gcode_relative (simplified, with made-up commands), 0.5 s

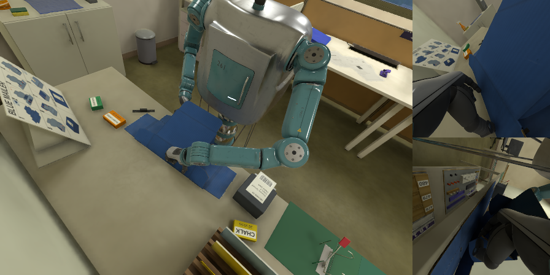R 303 -122 36, 91 -1 -42, 2 100 1, 0, tips 17 36 107, 19 50 107, 7 45 63. L 449 38 21, 1 -1 -100, -15 99 -1, 49, tips 8 -3 123, 14 -90 124, 6 -44 74. Base. Camera 748 331 728, -55 -33 -77, -65 75 15

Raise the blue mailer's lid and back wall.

T2 G91 G1 X0.2 Y-0.8 Z-3.2 A0.0 B0.0 C0.0 S33.7
T2 M100 (thumb) -0.1 -1.1 0.1
T2 M100 (index) 1.2 0.8 0.1
